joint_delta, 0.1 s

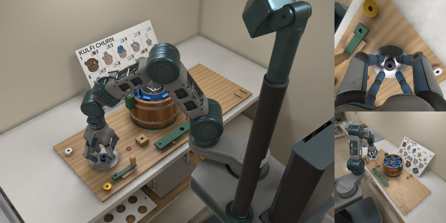R joints -33 -17 25 107 0 48 45, 444 380 49, 0 0 -100, 100 8 0, 49, tips 0 -34 157, 34 0 157, 0 34 157, -34 0 157. Torso joints 582. Base. Camera -372 686 1039, 59 -44 -68, -60 -80 0

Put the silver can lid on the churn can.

R500499509506500484500499i500500500m500500500r500500500 B500500500
